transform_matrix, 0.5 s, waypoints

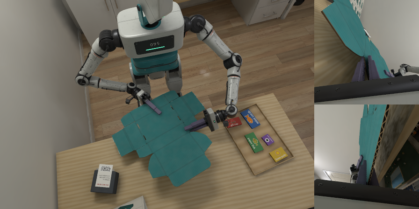R 395 -44 75, 83 56 4, 3 3 -100, 3. L 538 90 100, 14 -97 -20, -50 -24 83, 11. Base. Camera 865 -61 1174, -43 1 -90, 18 98 -7
right matrix: 0.560 0.026 0.828 0.395 -0.828 0.027 0.560 -0.044 -0.008 -0.999 0.036 0.075; gripper: 0.003
left matrix: 0.855 -0.499 0.144 0.538 0.021 -0.243 -0.970 0.090 0.519 0.832 -0.197 0.100; gripper: 0.011
base: 0.000 0.000 0.000

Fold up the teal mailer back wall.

right matrix: 0.565 0.004 0.825 0.396 -0.825 0.002 0.565 -0.043 0.001 -1.000 0.005 0.046; gripper: 0.000
left matrix: 0.643 -0.754 0.130 0.521 -0.132 -0.277 -0.952 0.082 0.754 0.595 -0.278 0.087; gripper: 0.010
